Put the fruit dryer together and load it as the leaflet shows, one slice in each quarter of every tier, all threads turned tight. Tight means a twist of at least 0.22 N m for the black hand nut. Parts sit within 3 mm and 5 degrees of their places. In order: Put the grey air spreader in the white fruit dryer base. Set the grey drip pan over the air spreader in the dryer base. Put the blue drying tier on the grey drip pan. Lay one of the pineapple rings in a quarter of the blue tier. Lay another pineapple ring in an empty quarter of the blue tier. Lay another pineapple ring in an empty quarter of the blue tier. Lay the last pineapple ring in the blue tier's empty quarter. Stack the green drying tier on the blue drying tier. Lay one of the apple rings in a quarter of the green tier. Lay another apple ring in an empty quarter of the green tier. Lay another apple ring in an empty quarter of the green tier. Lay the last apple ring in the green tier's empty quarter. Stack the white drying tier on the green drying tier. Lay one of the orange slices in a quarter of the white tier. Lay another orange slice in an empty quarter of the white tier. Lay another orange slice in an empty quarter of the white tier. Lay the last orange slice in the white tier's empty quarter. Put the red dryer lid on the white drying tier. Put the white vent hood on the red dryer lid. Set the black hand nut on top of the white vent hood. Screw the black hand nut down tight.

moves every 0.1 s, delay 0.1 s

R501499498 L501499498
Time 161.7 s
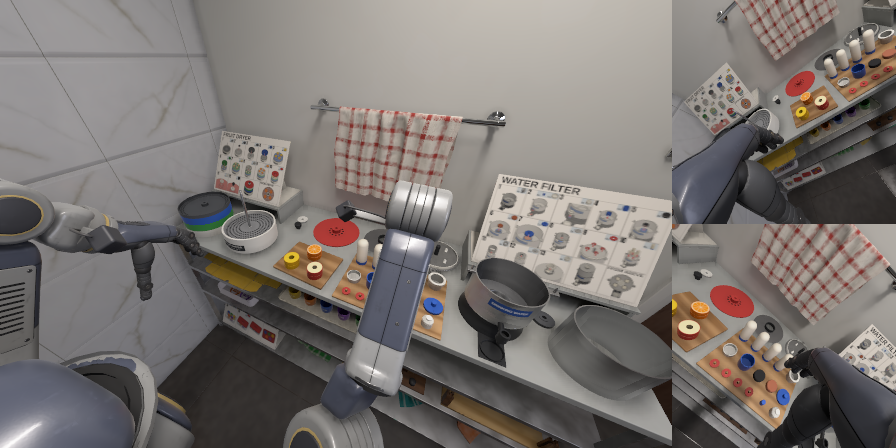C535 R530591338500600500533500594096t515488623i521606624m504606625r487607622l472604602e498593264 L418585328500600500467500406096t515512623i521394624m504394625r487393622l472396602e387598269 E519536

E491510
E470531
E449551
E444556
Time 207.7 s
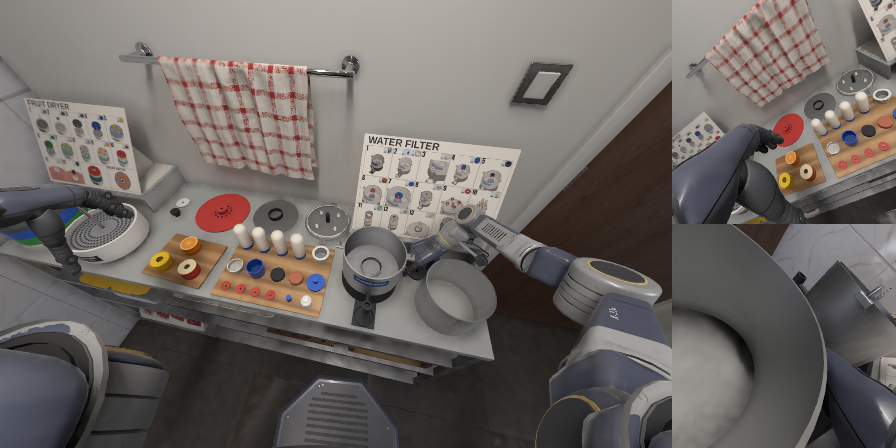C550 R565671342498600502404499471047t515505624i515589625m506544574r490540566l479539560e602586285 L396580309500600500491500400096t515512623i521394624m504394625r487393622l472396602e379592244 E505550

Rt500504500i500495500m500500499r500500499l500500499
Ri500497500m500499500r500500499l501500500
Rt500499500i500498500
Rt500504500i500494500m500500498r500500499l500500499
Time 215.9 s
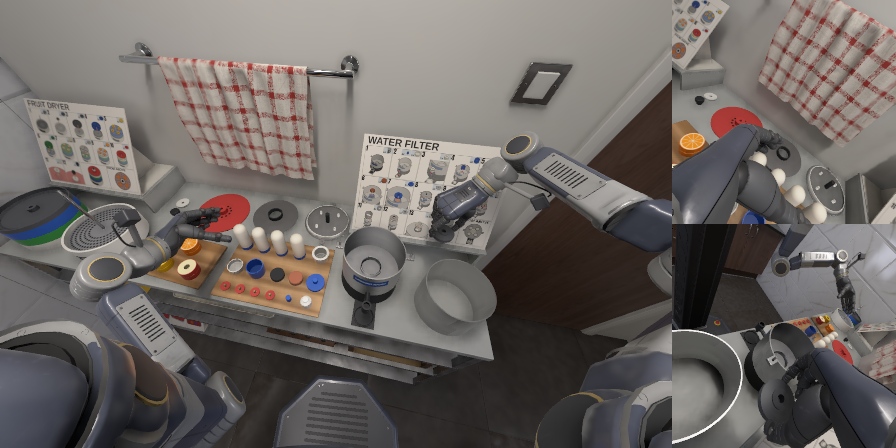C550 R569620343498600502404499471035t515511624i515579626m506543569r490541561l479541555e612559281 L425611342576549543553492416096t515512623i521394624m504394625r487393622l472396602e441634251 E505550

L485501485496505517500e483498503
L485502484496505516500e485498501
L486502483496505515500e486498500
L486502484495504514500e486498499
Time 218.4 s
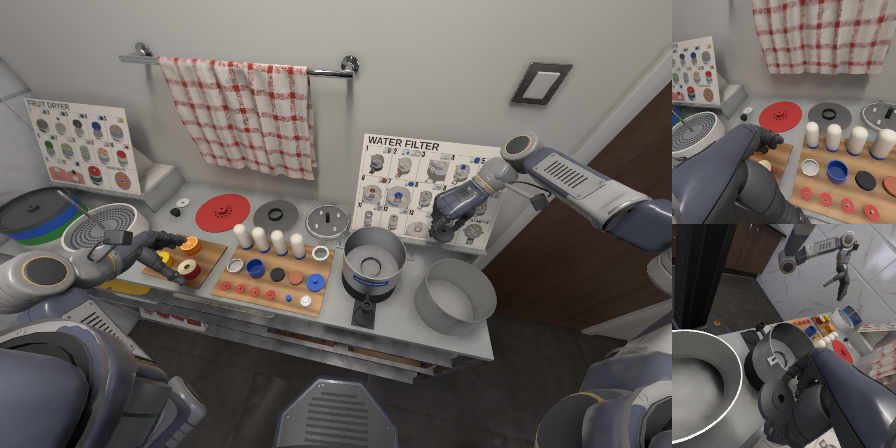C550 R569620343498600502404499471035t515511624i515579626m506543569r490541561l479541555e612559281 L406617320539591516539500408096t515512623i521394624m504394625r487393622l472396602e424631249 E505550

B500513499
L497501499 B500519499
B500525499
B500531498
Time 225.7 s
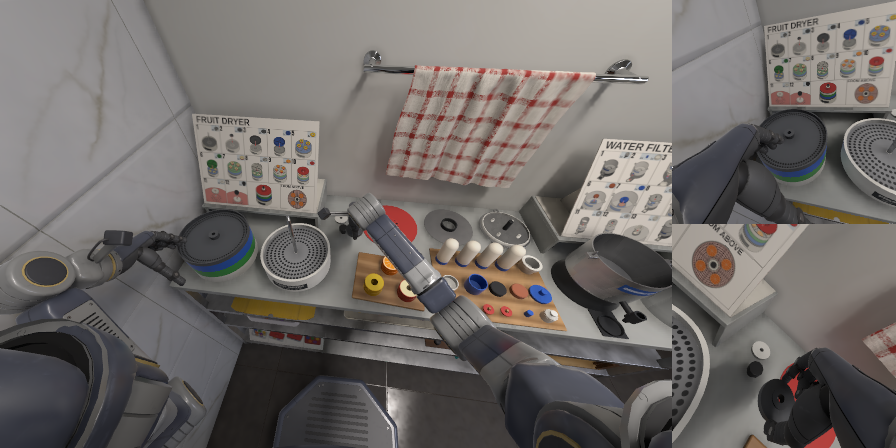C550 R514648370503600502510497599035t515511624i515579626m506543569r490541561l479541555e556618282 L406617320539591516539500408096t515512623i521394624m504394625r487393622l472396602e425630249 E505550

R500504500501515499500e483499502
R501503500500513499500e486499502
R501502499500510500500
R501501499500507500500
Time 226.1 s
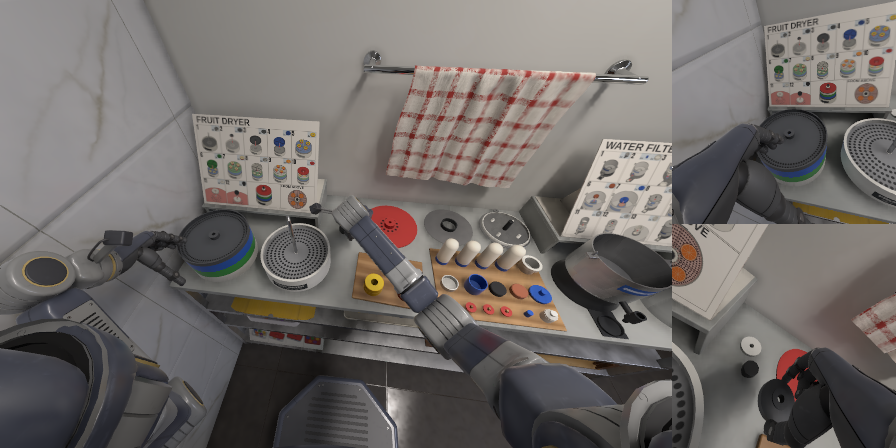C550 R513650370504600502530497595035t515511624i515579626m506543569r490541561l479541555e551618283 L406617320539591516539500408096t515512623i521394624m504394625r487393622l472396602e425631249 E505550

hold
R501500498500501500500
hold
R500499499
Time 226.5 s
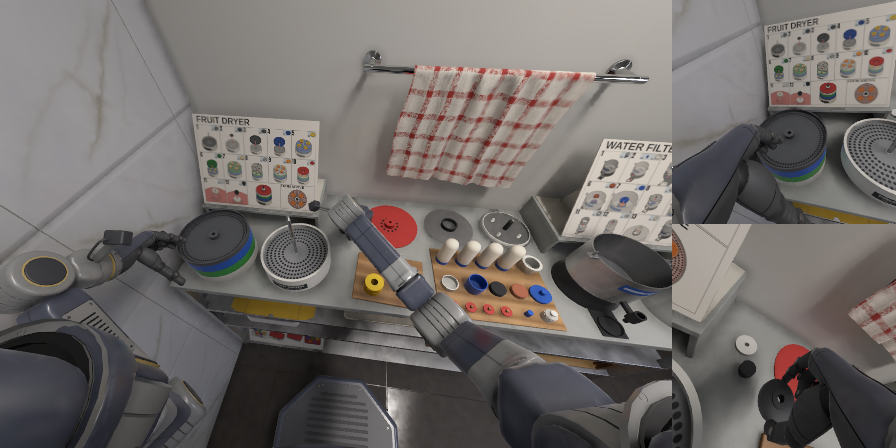C550 R513651370504600501537497593035t515511624i515579626m506543569r490541561l479541555e550618283 L406617320539591516539500408096t515512623i521394624m504394625r487393622l472396602e425631249 E505550

hold
hold
Li499500500m500508500r500502501
Li497500500m500530494r500525500l501510505
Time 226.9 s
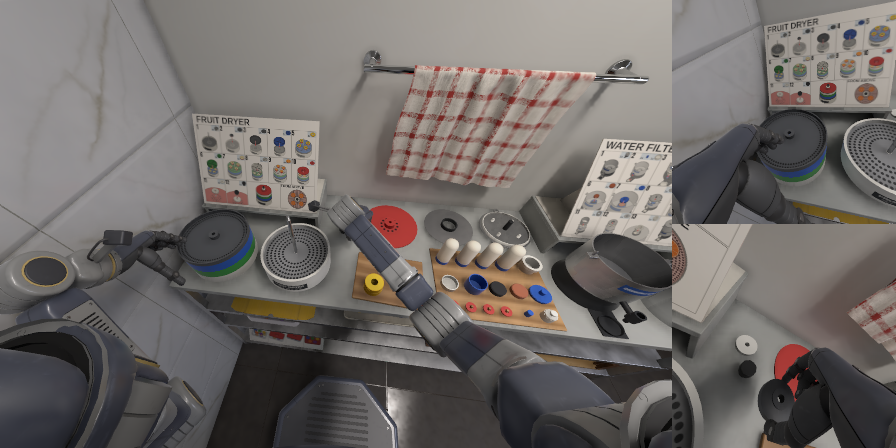C550 R513651370504600501537497593035t515511624i515579626m506543569r490541561l479541555e550617284 L406617320539591516539500408096t515512623i521394624m504394625r487393622l472396602e425631249 E505550

Li495500500m501553474r501555484l504540505
Li495500500m502551453r502559458l507562483
Lm502530457r502538446l506552457
Lr502513462l503524456
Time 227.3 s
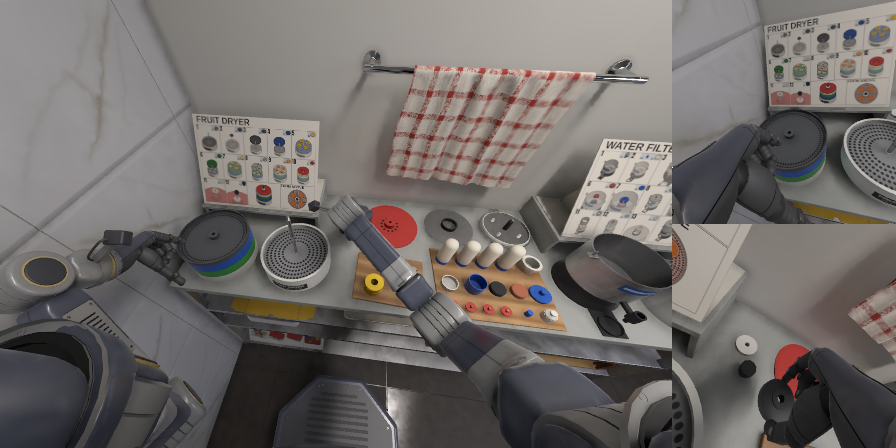C550 R513651370504600501537497593035t515511624i515579626m506543569r490541561l479541555e550617284 L406617320539591516539500408072t515512623i515395624m506455582r489459583l478459587e425631249 E505550

Ll500502474
Lr500499497l500500493
Lr500499499l501500498
Ll501500498
Lr500500499
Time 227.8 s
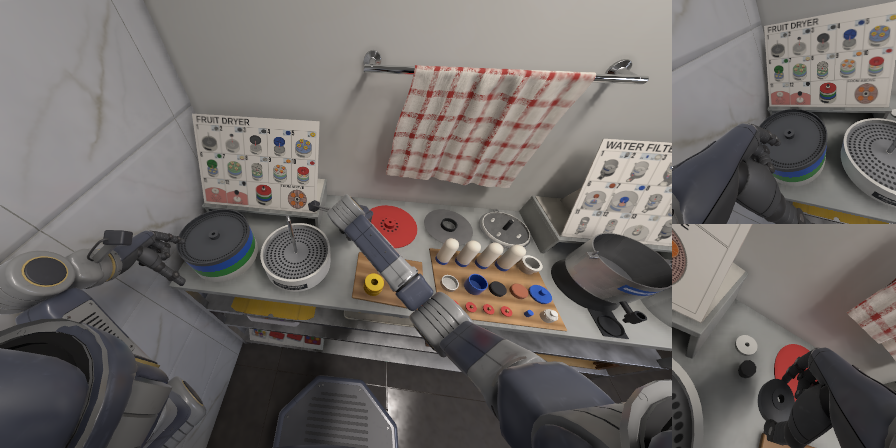C550 R513651370504600501537497593035t515511624i515579626m506543569r490541561l479541555e550617284 L406617320539591516539500408072t515512623i515395624m506457575r490459567l479462561e425631249 E505550

hold
R501500499 L501499500t500497501i500508502
R500508499 L500501507t500489502i500517502
R499517500 L498504516t500489501i500516501
R497526501 L496507528t500488500i500511500
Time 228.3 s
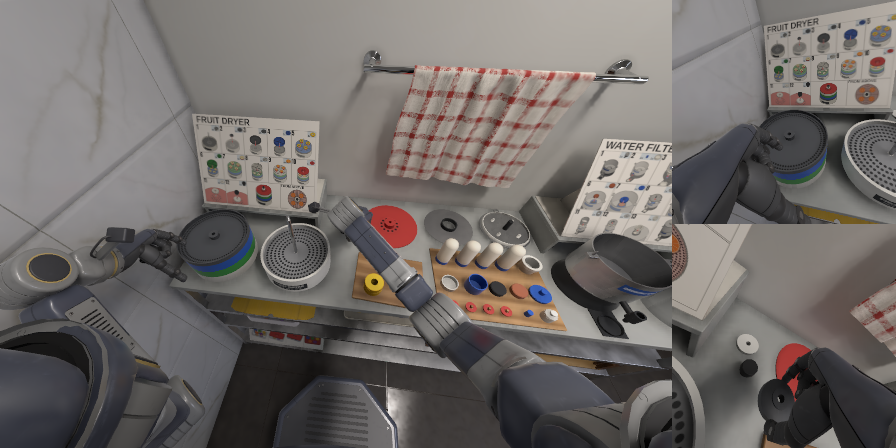C550 R513653370504600501537497593035t515511624i515579626m506543569r490541561l479541555e549618284 L406617323539591516539500408058t515505625i515407626m506457575r490460566l479461560e424630250 E505550

R497531502501500500500 L495509537500501500500t500490500i500510500
R498529502 L494510542t500489500i500511500
R498522501 L494510544t500488500i500505500
R499515500 L494510544501501501500t500490500i500505500
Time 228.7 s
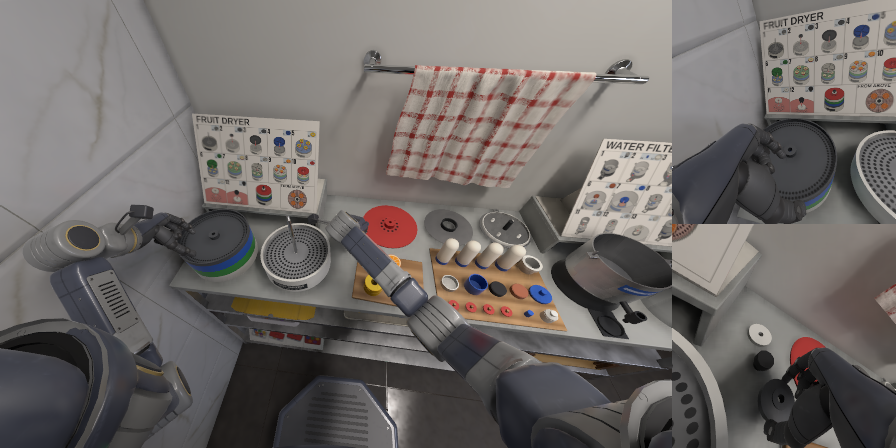C550 R511666371504600502537497593035t515511624i515579626m506543569r490541561l479541555e548619282 L404622340540590515537499407038t515492625i515421626m506457575r490460566l479461560e418628255 E505550

R501512499t500504500i500496499 L494512543t500499500i500505500m500500499l500500499
R501507499t500501500i500499500 L496519535t500490499i501516498m500500497r500500498l500500498e491493512
Rt500499500i500501500 L497525525t500497500i500500499m500499500r500501500l500499500
Rt500498500i500502500 L498524513i500496500m500500501r500500501
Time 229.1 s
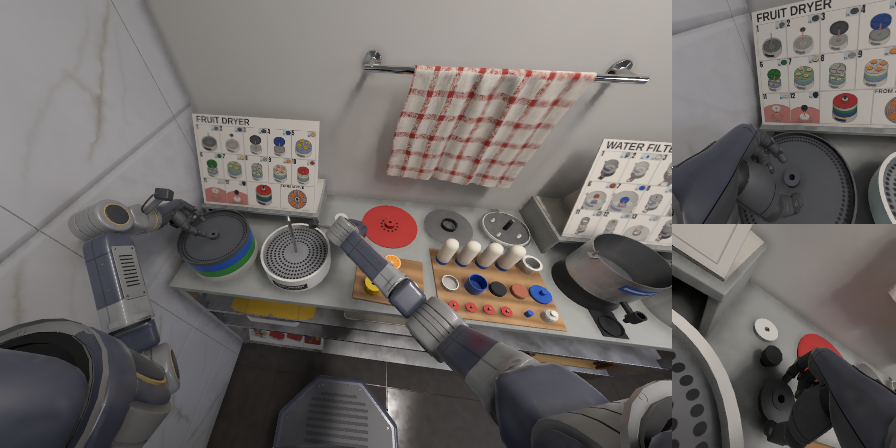C550 R511671371504600502537497593036t515511624i515579625m506543569r490541561l479541555e547619282 L401629357540591515536499407024t515483624i516431625m506457573r490460565l479461559e412624262 E505550

Rt500497500i500503500 L500519504l500500501
Rt500495500i500504500 L501511500
Rt500491500i500509500m500500502r500500502l500500502
Rt500492500m500500504r500499503l500499503
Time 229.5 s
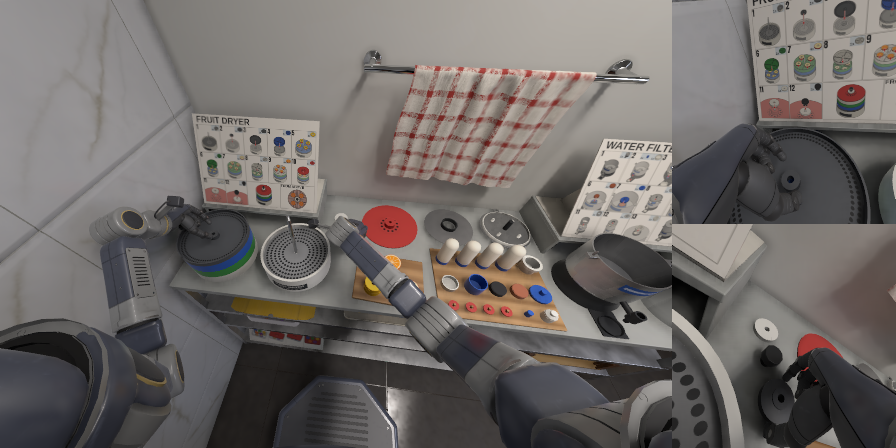C550 R511671371504600502537497593041t515507624i515583625m506543569r490541561l479541555e547619282 L401636360539591515537500407027t515483625i515424625m506457574r490460566l479461560e414625262 E505550

Rt500497500m500500504r500498503l500499504
R502499499501500503500t500501500m500500503r500499503
R502497498502500507500m500500502
R503496498503500510500
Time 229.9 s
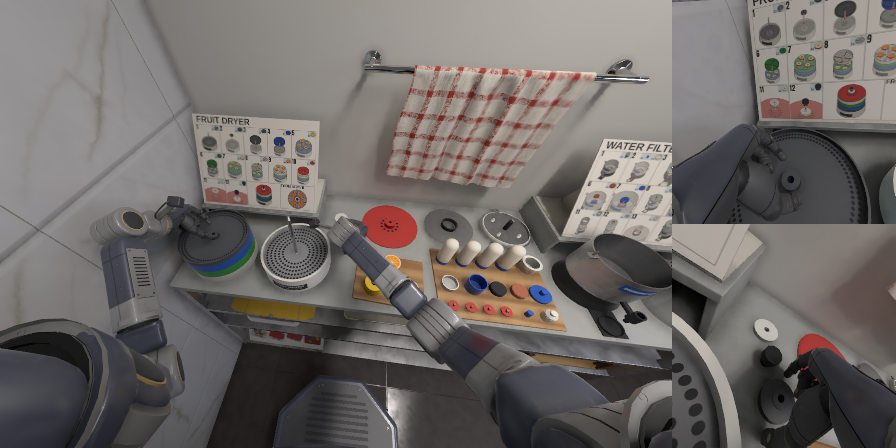C550 R511670371499600503537497593049t515503624i515590625m506543573r490540565l479539559e549620280 L401636360539591516537500407027t515483625i515424625m506457574r490460566l479461560e415625262 E505550

R504495498504500513500r500500501
R504495497505500515500l500500501
R504495498505500516500
R504496498505499516500
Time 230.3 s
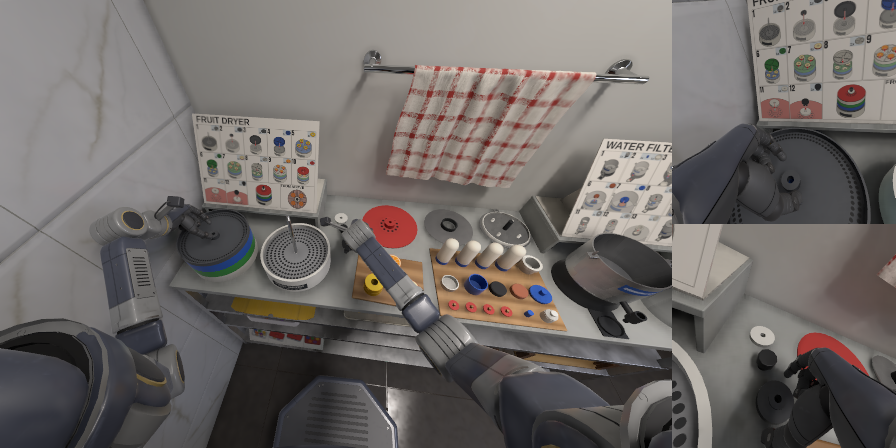C550 R512669371481598509537499593049t515503624i515590625m506543574r490540566l478539559e552624274 L401636360539591516537500407027t515483625i515424625m506457574r490460566l479461560e414625262 E505550

R503496498505499514500
R502496498504500511500
R502497498502500508500
R502498499501500504500
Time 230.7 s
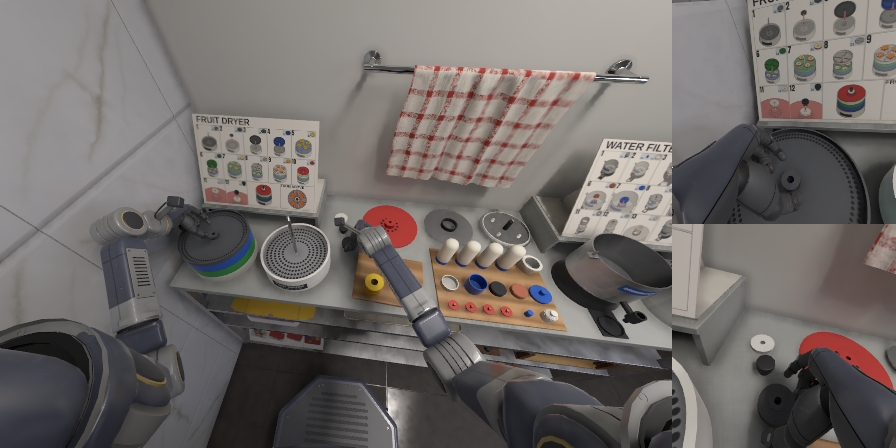C550 R512667371463592515537500593049t515503624i515590625m506543574r490540566l478539560e555627267 L401636360539591516537500407027t515483625i515424625m506457574r490460566l479461560e414625262 E505550

hold
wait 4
L502498499
hold
hold
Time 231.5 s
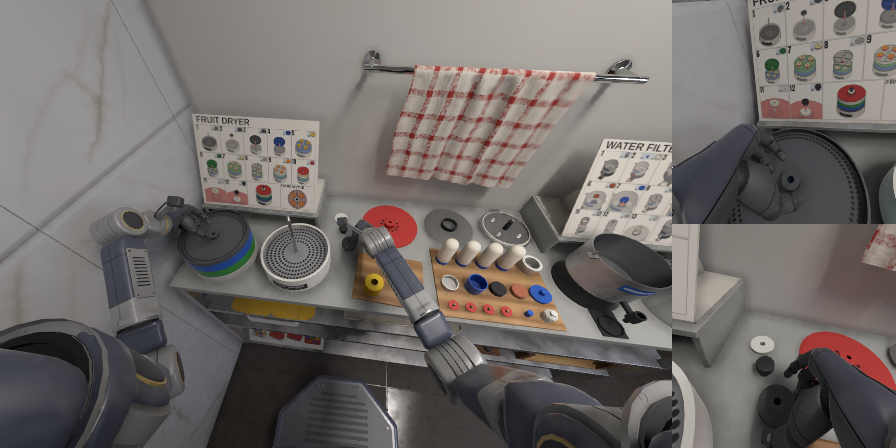C550 R512667371461591515537500593049t515503624i515590625m506543574r490540566l478539560e556628266 L401636360539591516537500407027t515483625i515424625m506457574r490460566l479461560e414625262 E505550

hold
R500504499501500500500
R500508499
R500509499501500500500
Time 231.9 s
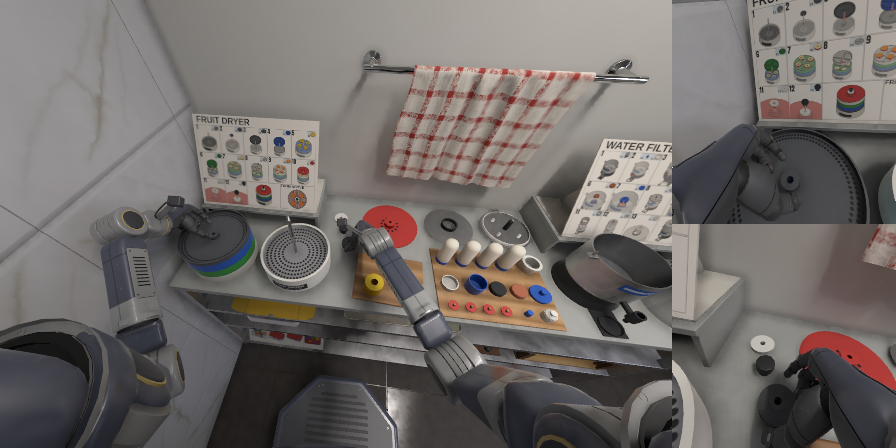C550 R512669371461591516537499593049t515503624i515590625m506543574r490540566l478539560e555628266 L401636360539591516537500407027t515483625i515424625m506457574r490460566l479461560e414625262 E505550

R501508499
R501505499
hold
hold
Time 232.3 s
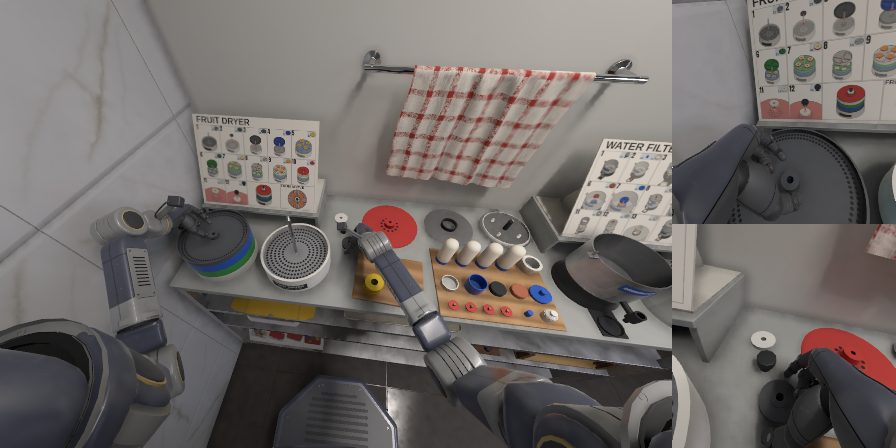C550 R512671371461591516537499593049t515503624i515590625m506543574r490540566l478539560e555628265 L401636360539591516537500407027t515483625i515424625m506457574r490460566l479461560e414625262 E505550

Rt500505500i500496500
Rt500513500i500488500
Rt500513500i500488500
Rt499503500i500498500
Rt499506500i500495500m500500498r500501498l501500498
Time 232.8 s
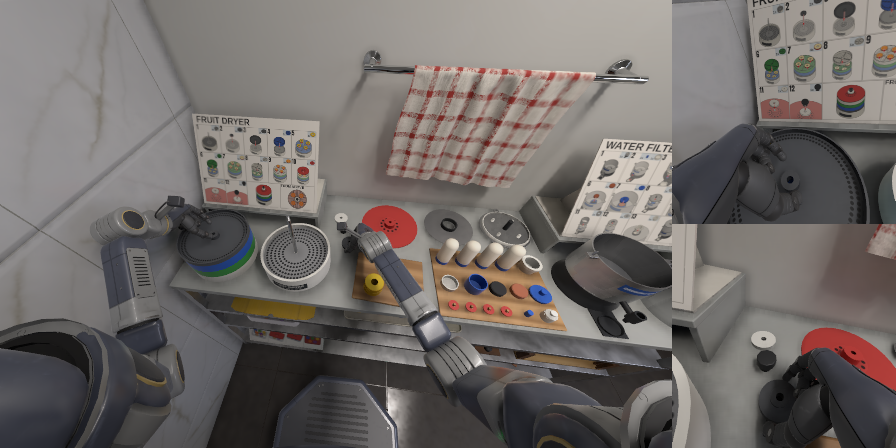C550 R512671371461591516537499593036t516511624i515580625m506543574r490540566l478539560e555628266 L401636360539591516537500407027t515483625i515424625m506457574r490460566l479461560e414625262 E505550

Rt500507500i501494500m500500497r500500497
Rm500500497r500500497l501500497
Rt500509499i501493499m500500497r500500497
Rt499509499m500500497r500500497l500500498
Rm500500497r500500497l500500498
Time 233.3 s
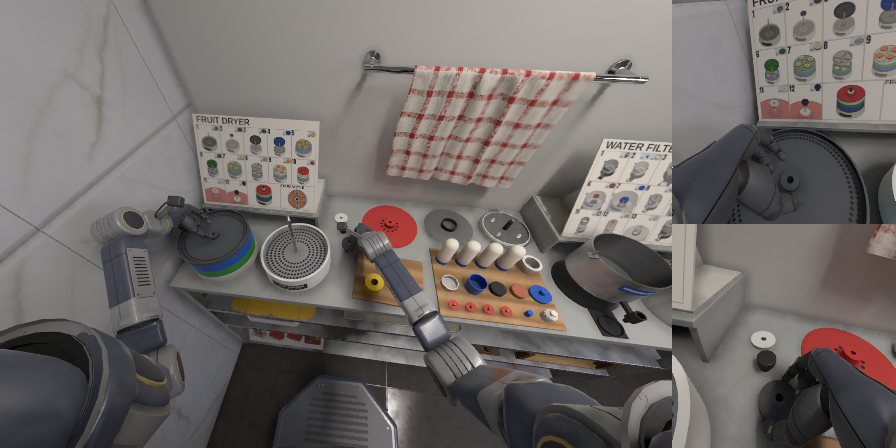C550 R512671371461591516537499593034t516512624i516579625m506543570r490540562l479540557e555628266 L401636360539591516537500407027t515483625i515424625m506457574r490460566l479461560e414625262 E505550

Rm500500497r500500497l500500498
R501498499
R502490498m500500497r500501498l500501498
R502478497
R503464494
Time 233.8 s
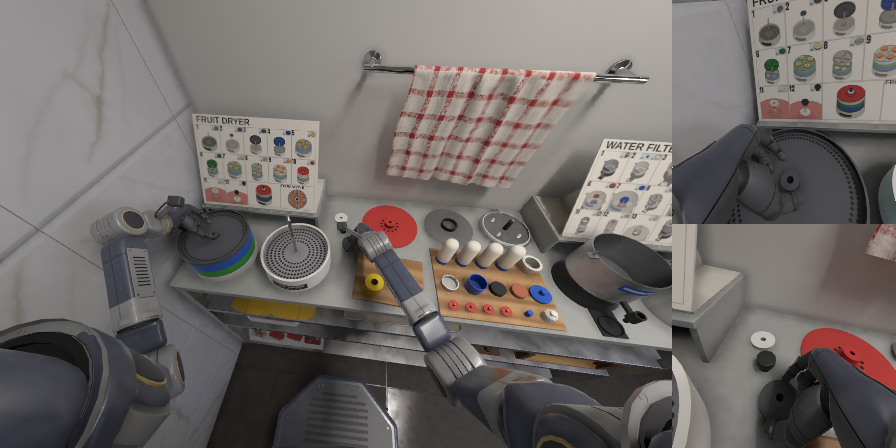C550 R512669370461591516537499593034t515513624i516580625m506543566r491540559l479540554e555628265 L401636360539591516537500407027t515483625i515424625m506457574r490460566l479461560e414625262 E505550

R503455493t502508500m500501499r499502499l500501499
R503451492
R504449492
R504448493
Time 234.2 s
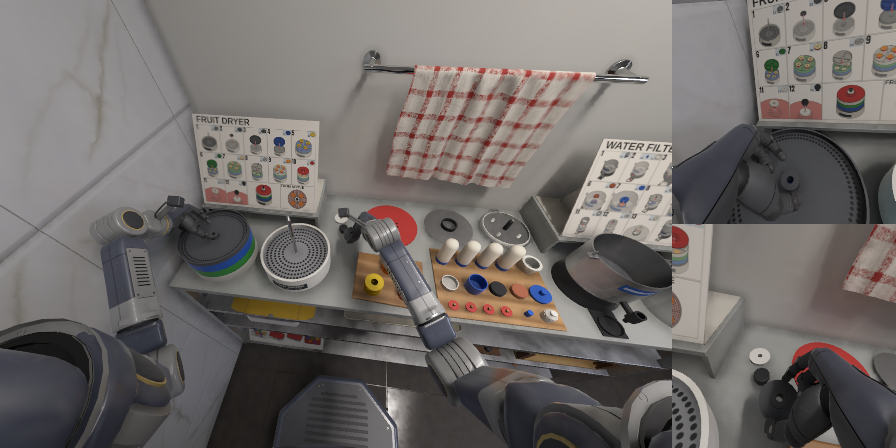C550 R513651368461591517537499593034t516513624i516580625m506544564r490542557l478541552e556628266 L401636360539591516537500407027t515483625i515424625m506457574r490460566l479461560e414625262 E505550

R504448493
R502448492
R500449491
R493451490500498500500e500484526
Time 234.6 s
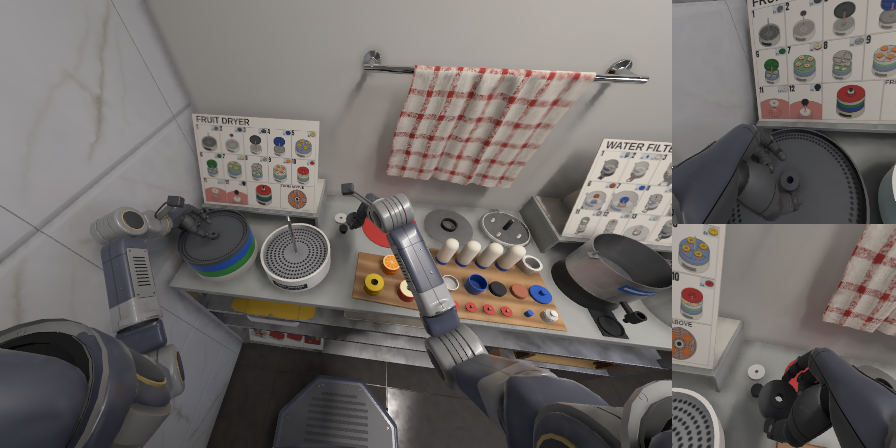C550 R514629365461591517537498593034t516513625i516580625m506544564r490542557l478541552e556625272 L401636360539591516537500407027t515483625i515424625m506457574r490460566l479461560e414625262 E505550

R484454489500496500500
R473462489499495500500
R463471488499494500500
R456482488500493500500
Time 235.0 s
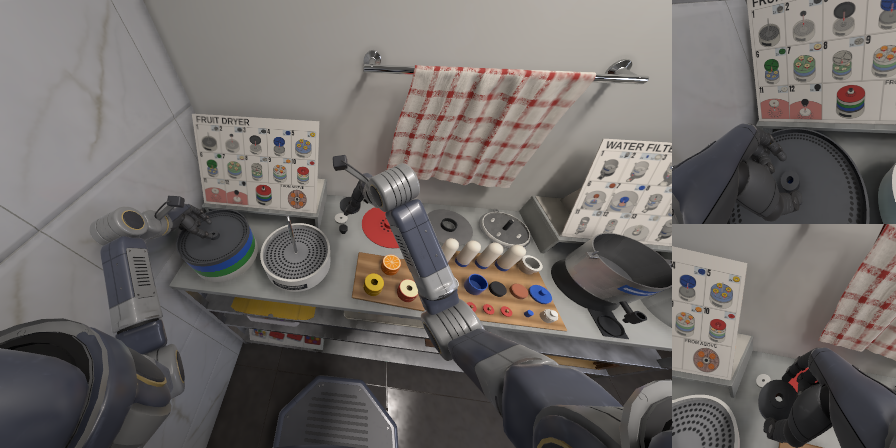C550 R507609361461591515533499595034t516513625i516580625m506544564r490542557l478541552e554618283 L401636360539591516537500407027t515483625i515424625m506457574r490460566l479461560e414625262 E505550

R452490488500492501500
R451496489500492501500
R452499490500492500500
R455500490500493500500
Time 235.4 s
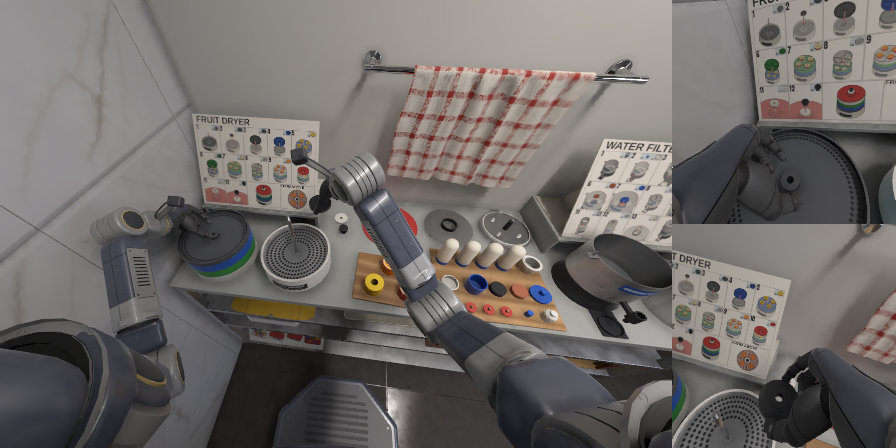C550 R486604356459591510522499598034t516513625i516580625m506544564r490542557l478541552e546613288 L401636360539591516537500407027t515483625i515424625m506457574r490460566l479461560e415625262 E505550

R460500491501494501500e485491505
R473505493501495501500
R486509495
R496508497500499500500
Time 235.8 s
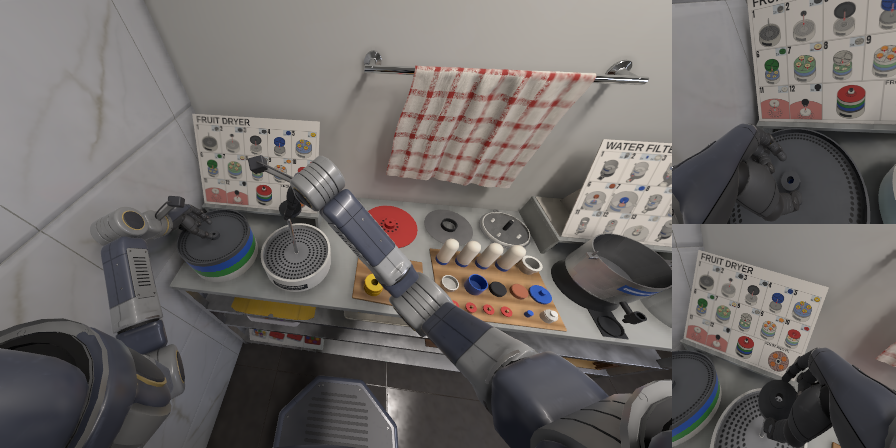C550 R469606353458591506512499599034t516513625i516580625m506544564r490542557l478541552e539610290 L401636360539591516537500407027t515483625i515424625m506457574r490460566l479461560e415625262 E505550

R500502499
hold
hold
hold
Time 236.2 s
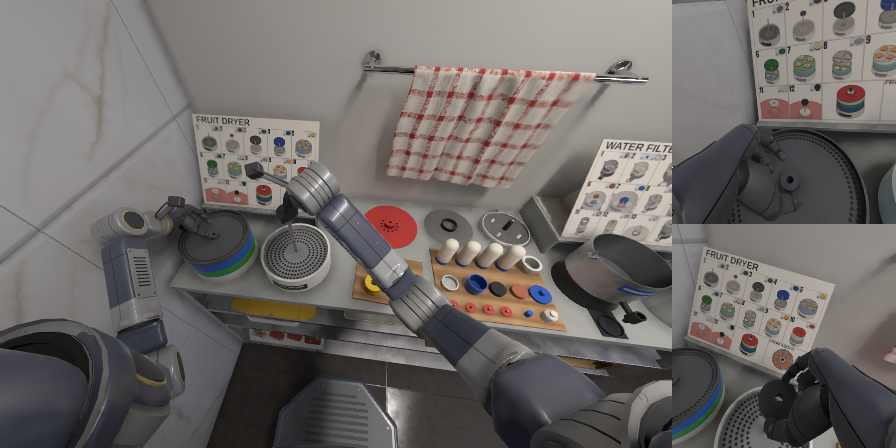C550 R467608352458591506511499599034t516513625i516580625m506544564r490542557l478541552e539610290 L401636360539591516537500407027t515483625i515424625m506457574r490460566l479461560e415625262 E505550

hold
R502499498
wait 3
R501503498499500500500
R500507497498500500500
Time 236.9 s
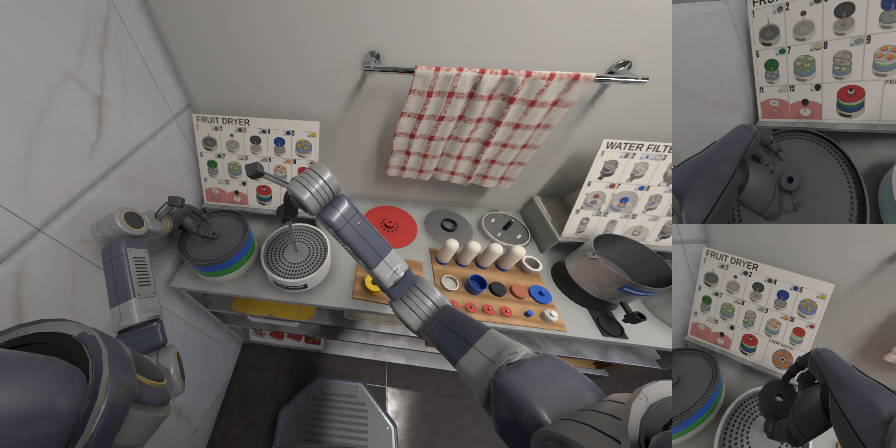C550 R467608352458591506511499599034t516513625i516580625m506544564r490542557l478541552e539611290 L401636360539591516537500407027t515483625i515424625m506457574r490460566l479461560e415625262 E505550

R500510497498500500500
R501513498
R501516498
R501519499
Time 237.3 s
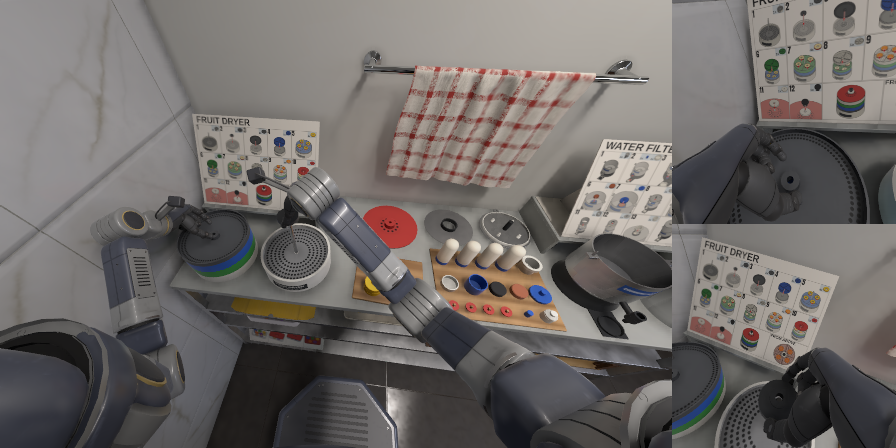C550 R467612351458591504511501599034t516513625i516580625m506544564r490542557l478541552e539612288 L401636360539591516537500407027t515483625i515424625m506457574r490460566l479461560e415625262 E505550

R501527499
R501535499
R502539498
R502539498
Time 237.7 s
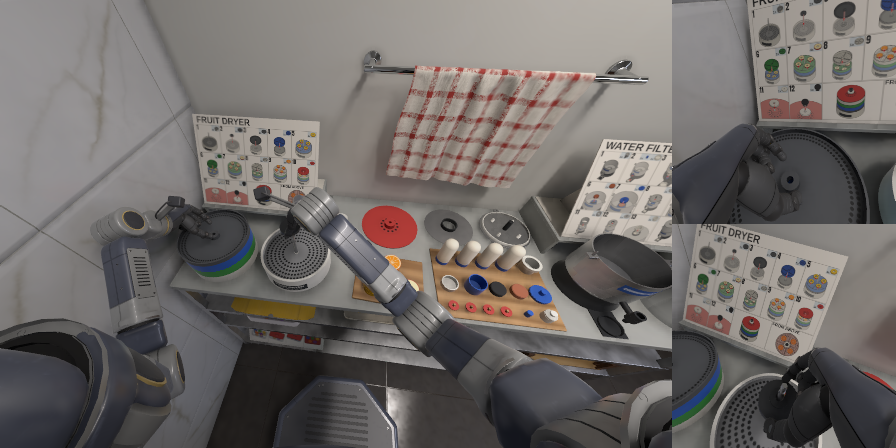C550 R467624352459591503511501599034t516513625i516580625m506544564r490542557l478541552e541617283 L401636360539591516537500407027t515483625i515424625m506457574r490460566l479461560e415625262 E505550

R501539499
R501539499
R501536499
R501530499
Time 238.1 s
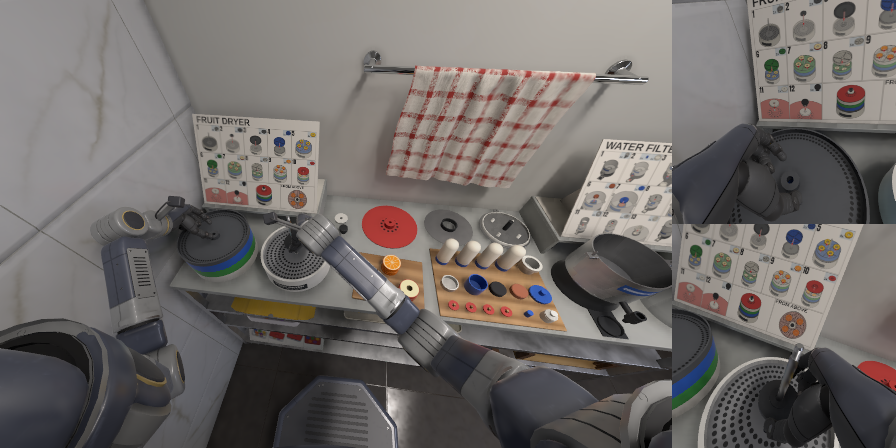C550 R467642351458591503511501599034t516513625i516580625m506544564r490542557l478541552e544623276 L401636360539591516537500407027t515483625i515424625m506457574r490460566l479461560e415625262 E505550

R501522499e504503497
R501514499
R501506499
hold
